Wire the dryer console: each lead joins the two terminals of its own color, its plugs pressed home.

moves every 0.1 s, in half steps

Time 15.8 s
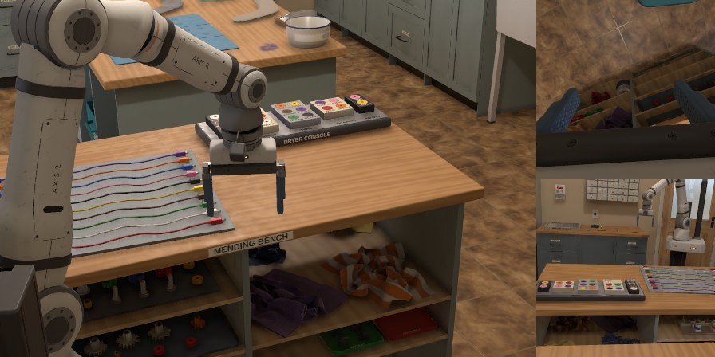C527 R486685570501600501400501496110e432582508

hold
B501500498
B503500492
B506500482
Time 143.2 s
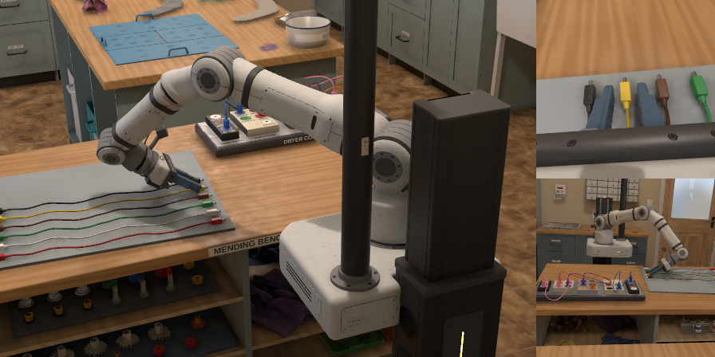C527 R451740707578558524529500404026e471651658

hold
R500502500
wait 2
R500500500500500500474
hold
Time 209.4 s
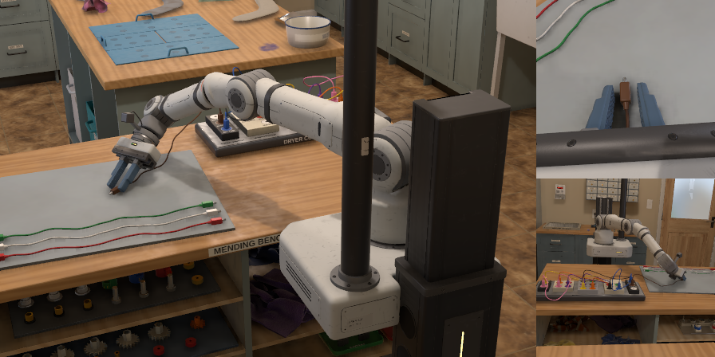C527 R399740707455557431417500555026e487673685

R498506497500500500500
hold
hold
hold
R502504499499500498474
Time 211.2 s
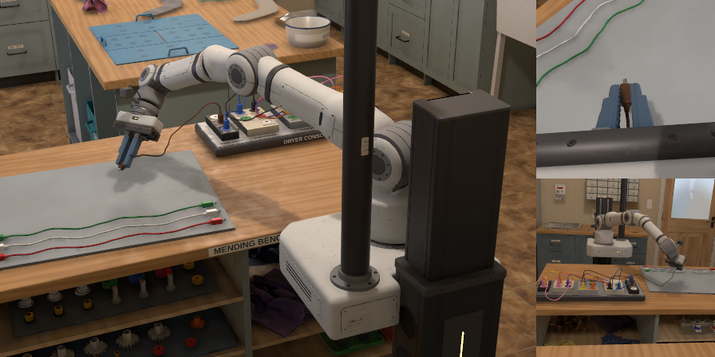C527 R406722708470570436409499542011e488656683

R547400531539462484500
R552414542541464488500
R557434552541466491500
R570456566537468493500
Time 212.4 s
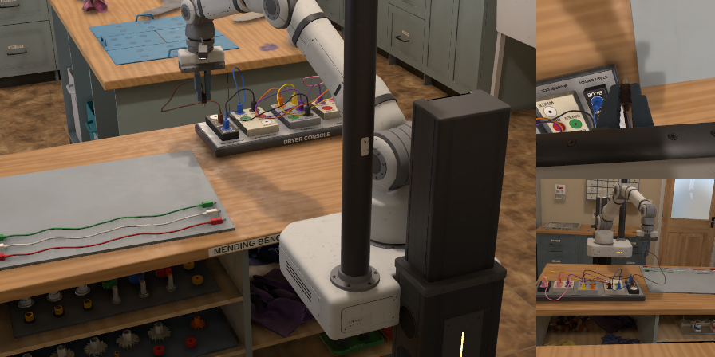C527 R456700754498600504404500474011e510618678

R600498574532472512500
R600498574531472514500
R601498576531474514500
R601500576529474515500
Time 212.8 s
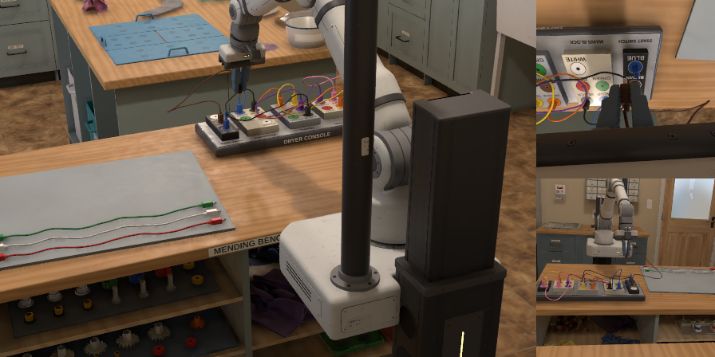C527 R478699770485595526411499454011e525609678

R598504575528474516500
R593510571525476516500
R588518565521480513500
R573524555516484512500
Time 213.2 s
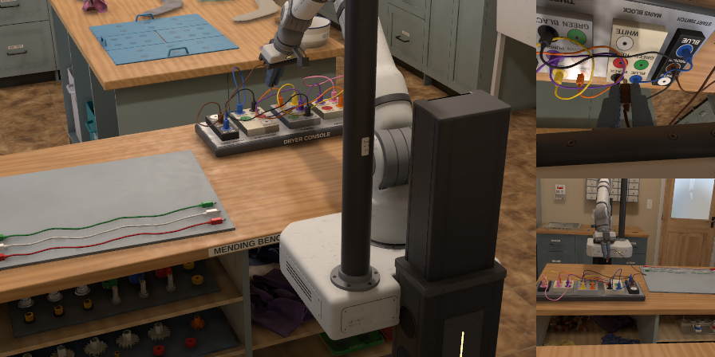C527 R498702786469587539421499439011e538609683

R557526544512488509500
R537518529507492505500
R523512517504494502500
R511506507
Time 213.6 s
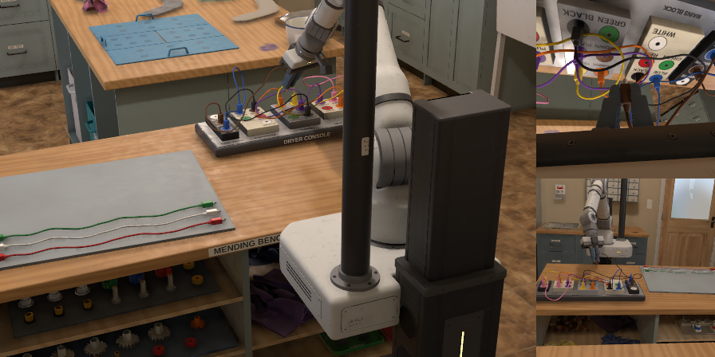C527 R508706793463583542425500434011e544613688

hold
hold
hold
hold
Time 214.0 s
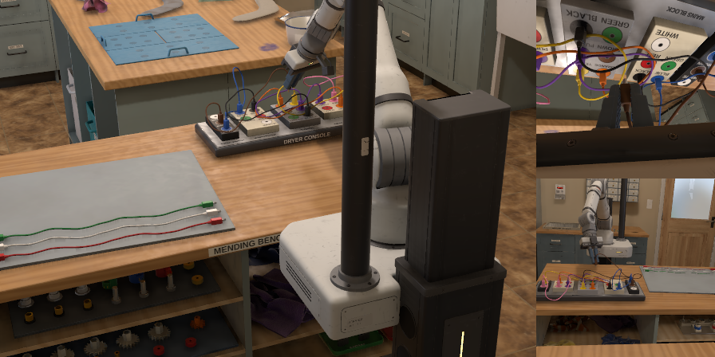C527 R508706793462583542425500433011e544613688

R497502511503500501500
R496508525
R497516543
R497520555
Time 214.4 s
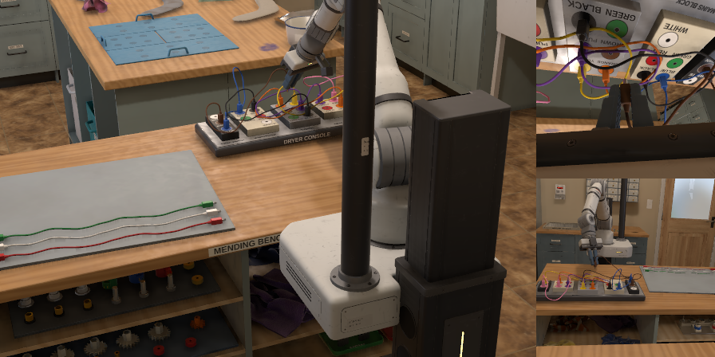C527 R508708798462582543425500433011e544618692

R497526548
R497530531
R497532515
R499536505
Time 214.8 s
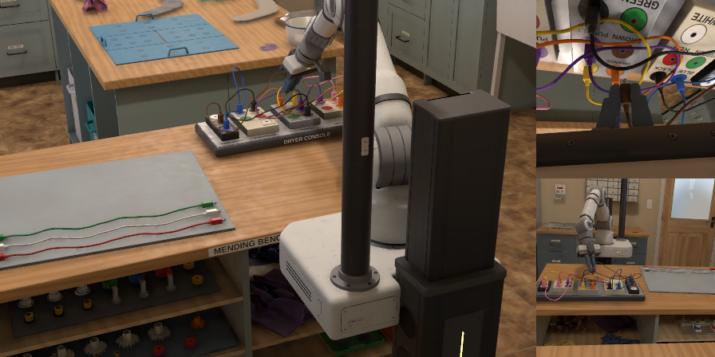C527 R507715806462582542425500433011e543627698

R500538500
R502536499
R501528497
R499520498
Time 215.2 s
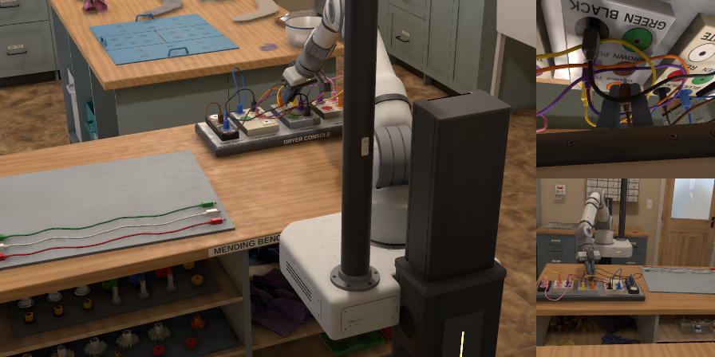C527 R507722806462582543425500433011e543630700

hold
hold
hold
hold
R497498499
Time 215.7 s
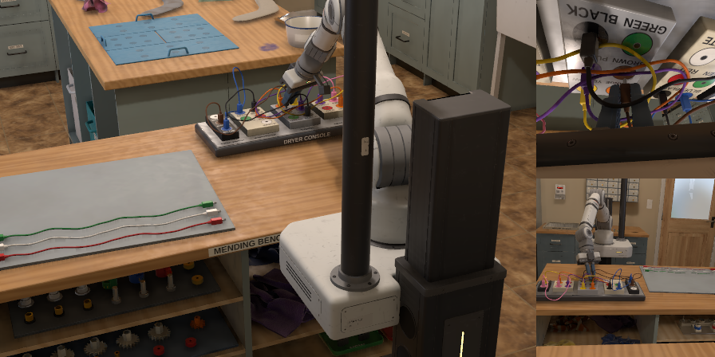C527 R507723806462582543425500433011e542631700

R492496498
R486496496
R485500497
R490506499
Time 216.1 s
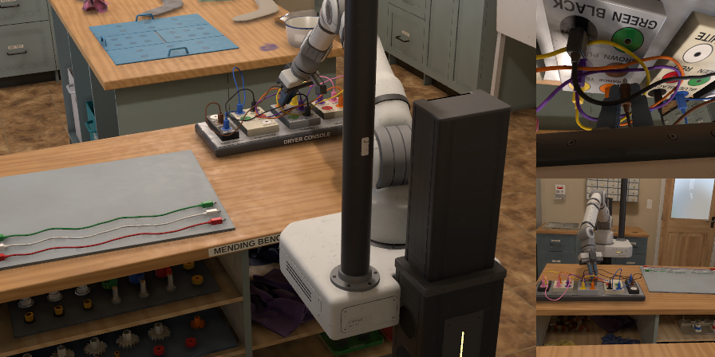C527 R504723806462582543425500433011e541631700

R500510500
R510508501
R516504500
R519500501
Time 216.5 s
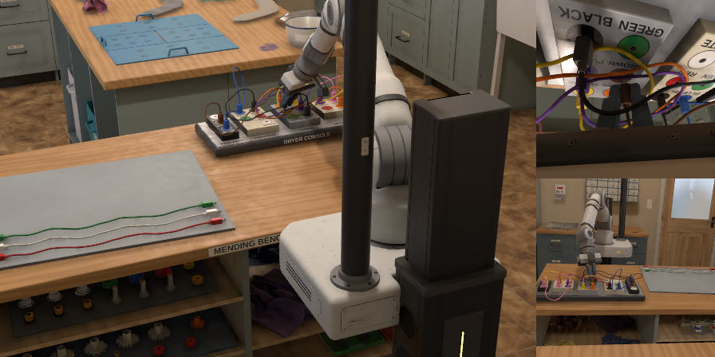C527 R506725806462582543425500433011e542632701

R519498501
R517498502
R517500502
R505500501
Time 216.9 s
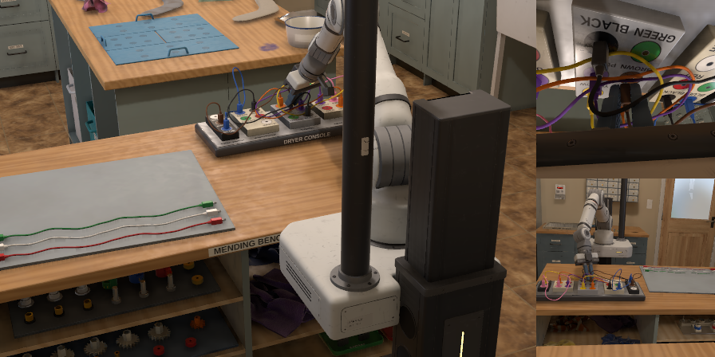C527 R510725806462582543425500433011e544631701

R495500499
R487500498
R487500498
hold
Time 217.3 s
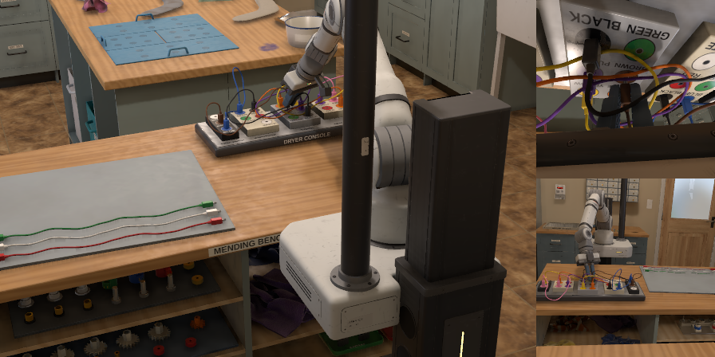C527 R507725806462582543425500433011e543632701

hold
R500504500
R500510500
R500514500
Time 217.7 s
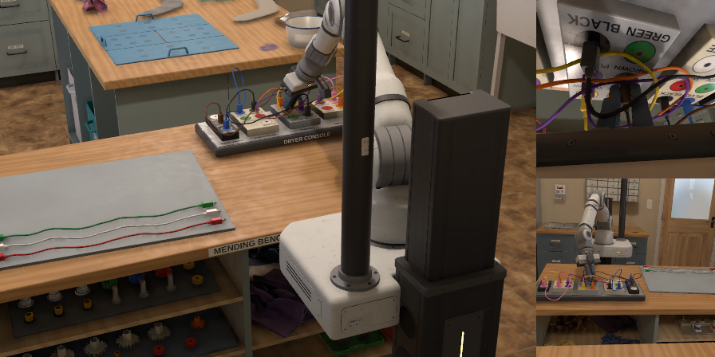C527 R507726806462582543425500433011e543632701

R499518498
R502526499
R502532499
R500538500
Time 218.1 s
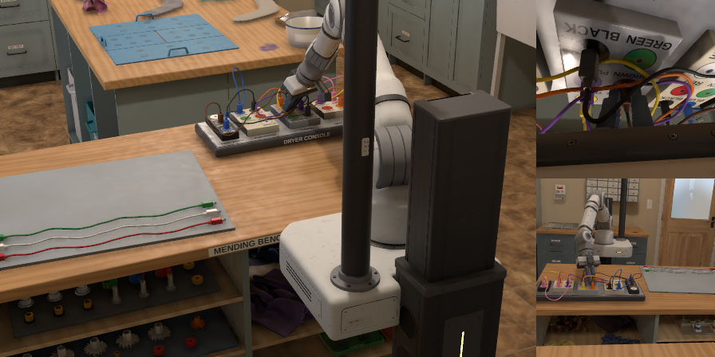C527 R507728806461581544425501433011e543633702

R502540499
R502542499
R502540499
R502530499
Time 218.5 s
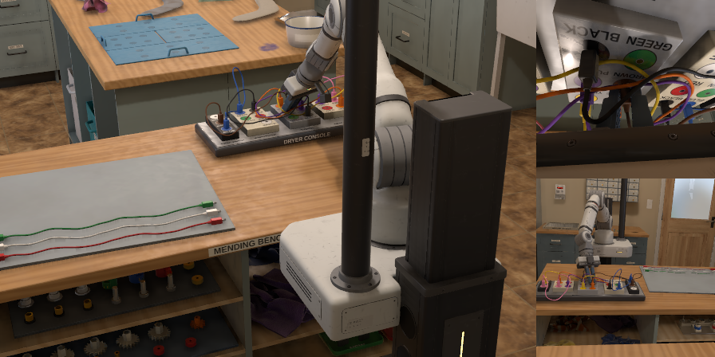C527 R507728806461581545425501433011e543634702

R502518499
R502508499
R502500499
hold
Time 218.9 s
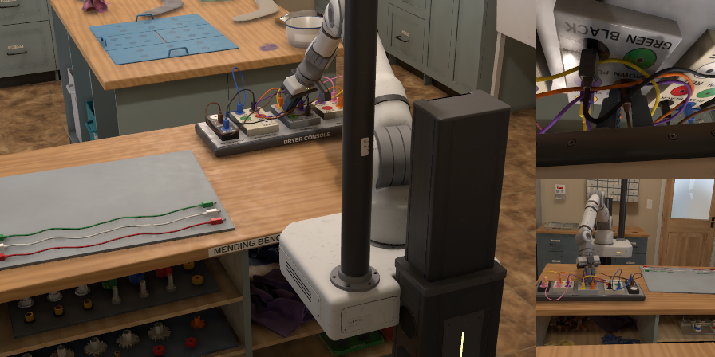C527 R507728806462582543425500433011e543633701

hold
R502500499498500501515
hold
hold
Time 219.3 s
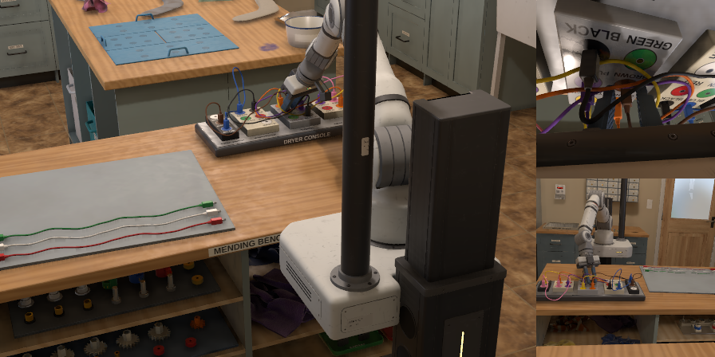C527 R507728806462582542425500433026e543633702

hold
R500498500
R501490497
R504480495502500499500
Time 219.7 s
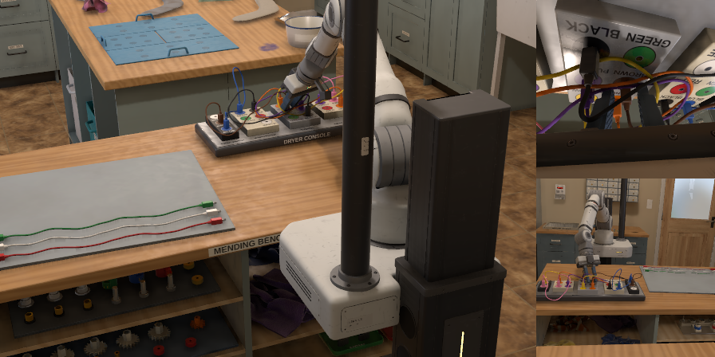C527 R507727806462582542425500433026e543633701

R509464488
R510448478499498498500
R509430467494494494500
R506422453491490492500
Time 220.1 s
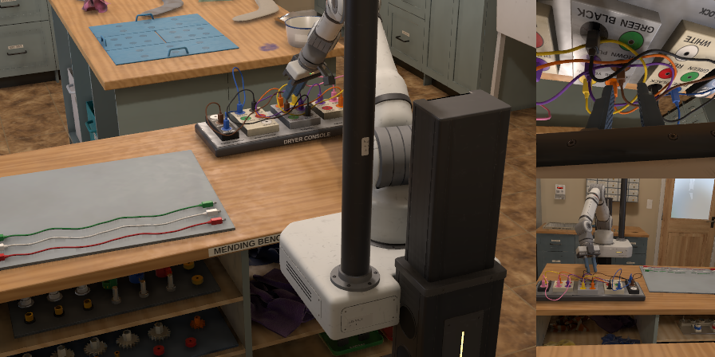C527 R509714800463584540427501431026e544624696

R493428435486486487500
R477442419482482480500
R457466405479478475500
R444486394477474472500
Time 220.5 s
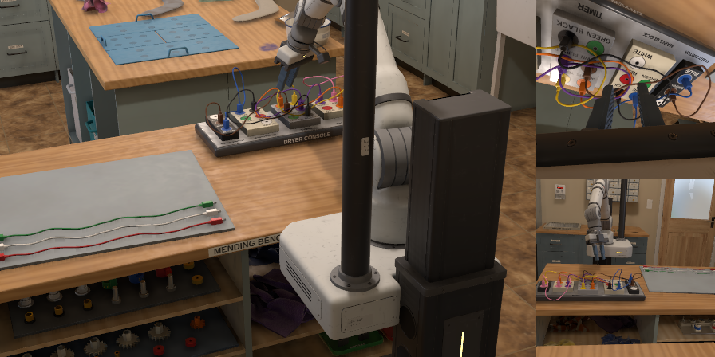C527 R503704782472593523438501421026e541612687

R438496388476472470500
R435498385477472467500
R434500384478472466500
R431500383480470465500
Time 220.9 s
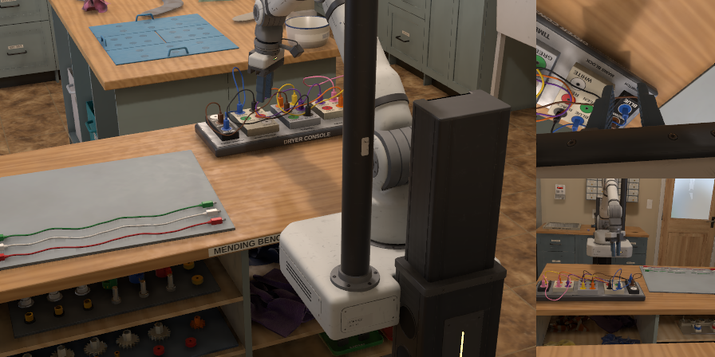C527 R489703757493600504456501410026e530607678

R432500385484470463500
R432500385485472462500
R432500385487472461500
R433500386490472462500
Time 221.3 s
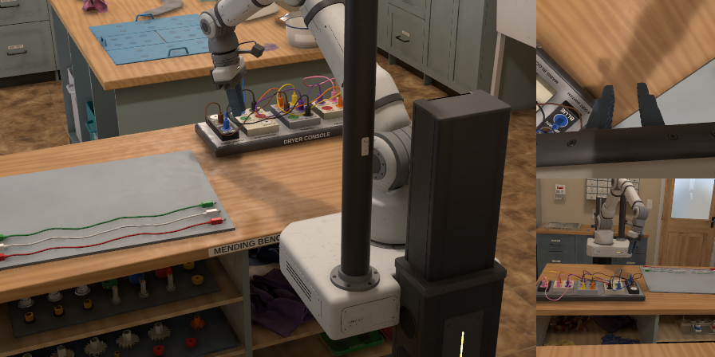C527 R474703732522598496477501403026e516606669

R431500387490472462500
R431500387492472461500
R432502389496472461500
R437508393497472463500
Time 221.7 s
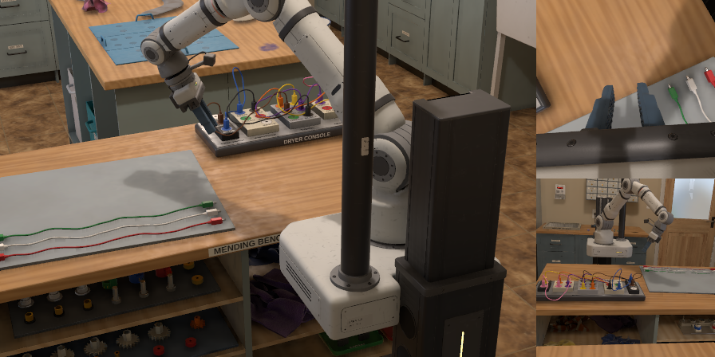C527 R459704707550587500498501400026e499611659

R443524404500474463500
R451544418501474465500
R460566433502476467500
R468580444505478468500
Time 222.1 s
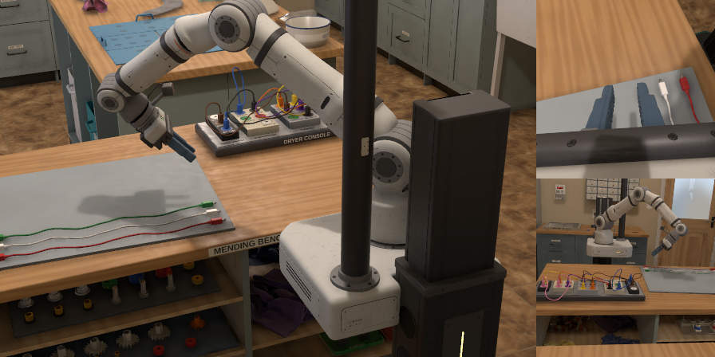C527 R449715690570571512517500402026e482623650

R475580457505480472500
R479570463506482478500
R486550476504486484500
R491532484501492490500
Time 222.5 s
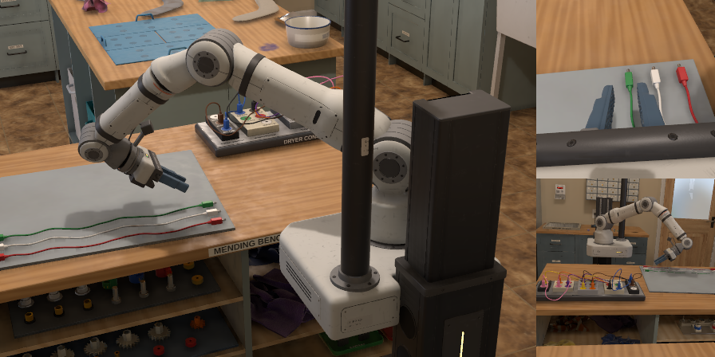C527 R445728683578558524529500404026e471638645

R496514493
hold
hold
hold
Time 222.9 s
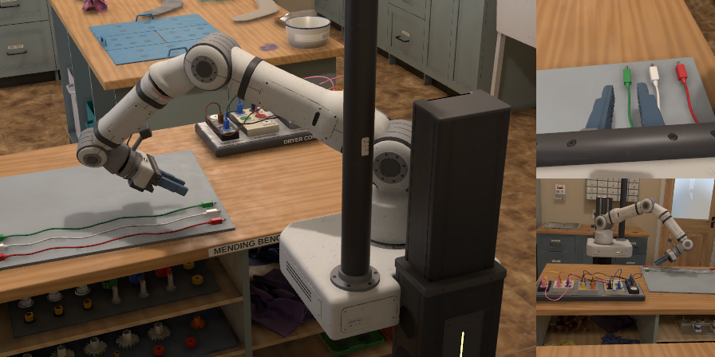C527 R445729683578558524530500404026e469640644

R511508503502500499500
R524518505
R538528510
R547536514
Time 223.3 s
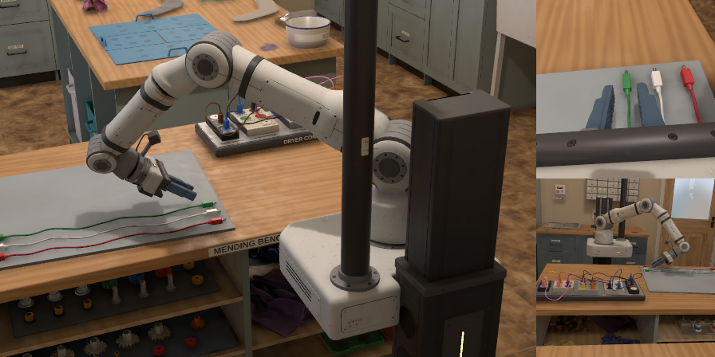C527 R451734684578557524530500404026e470639645

R546538513
R534534508
R521524504
R511514503
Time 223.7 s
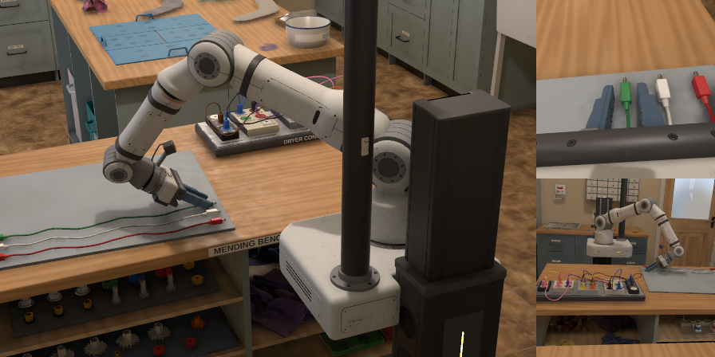C527 R458741686578557524529500404026e471640648

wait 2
R500502500
hold
R500502500501500502474
hold
R500502500500500500500
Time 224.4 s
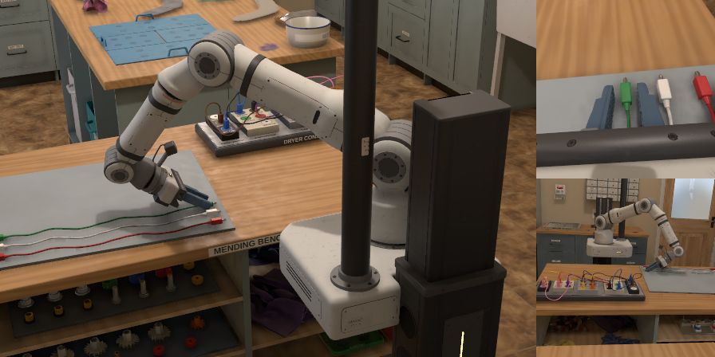C527 R458741686578557525529501404022e471640648

hold
hold
hold
R500500500
R501494502
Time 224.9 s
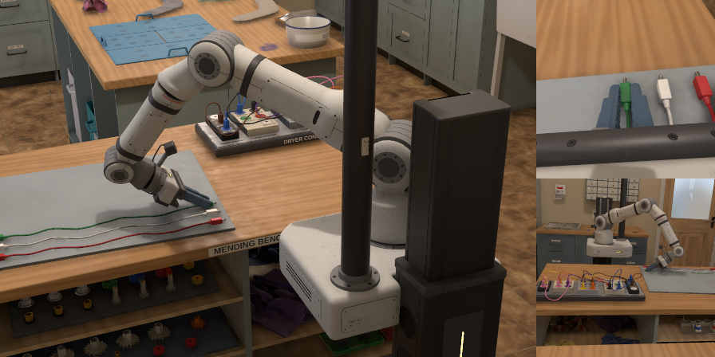C527 R458741686578557524529500404011e471640648

R502482503499500503500
R507460508498506508500
R511438515496514516500
R518418527493522529500
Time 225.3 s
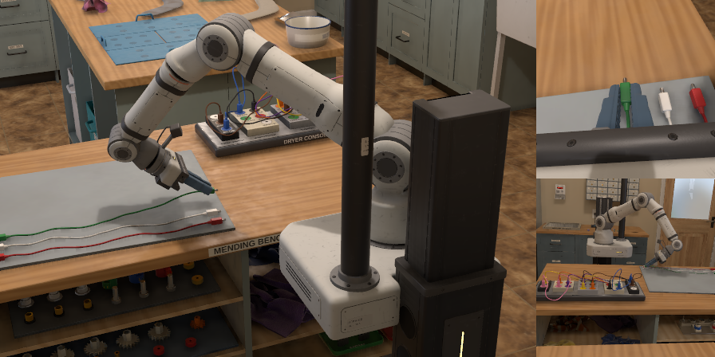C527 R459731689574565518523501403011e476632649

R526404538492528539500
R533396546494534547500
R536398551496536550500
R544412560499534547500
